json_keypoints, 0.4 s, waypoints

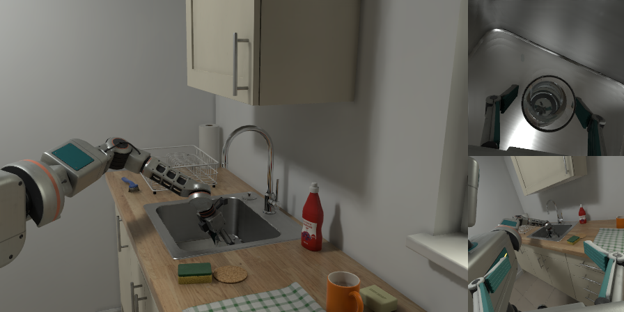R 336 -106 1219, 5 99 -16, 100 -6 -7, 144. L 430 861 789, 23 37 -90, 85 -53 0, 113. Camera 1118 -639 1562, -39 89 -24, 92 40 0
{"right": {"points": [330.5, -224.5, 1237.7, 254.5, -101.3, 1225.0, 417.7, -110.9, 1213.1]}, "left": {"points": [401.9, 816.6, 897.0, 486.1, 825.9, 789.1, 373.2, 895.7, 788.7]}}

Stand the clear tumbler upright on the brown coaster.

{"right": {"points": [330.6, -224.6, 1237.5, 254.5, -101.4, 1225.0, 417.7, -110.9, 1212.9]}, "left": {"points": [402.0, 817.0, 895.8, 469.4, 837.2, 788.1, 390.6, 886.0, 787.9]}}
